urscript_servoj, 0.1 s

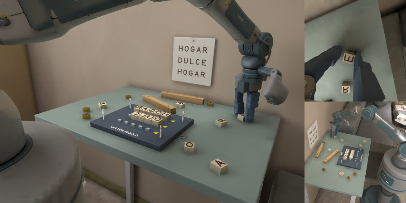R joints 71 64 56 -1 55 -167, 269 -713 15, 1 -9 -100, -99 -11 0, 37. Torso joints 151. Base. Camera -348 -220 311, 92 -22 -32, -22 -97 2
servoj([1.2423, 1.1197, 0.9745, -0.0218, 0.9569, -2.9103])
rq_move(149)
set_torso([0.151])
set_base([0.000, 0.000, 0.0000])

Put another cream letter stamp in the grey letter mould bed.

servoj([1.2420, 1.1188, 0.9754, -0.0226, 0.9582, -2.9097])
rq_move(208)
set_base([0.000, 0.000, 0.0001])
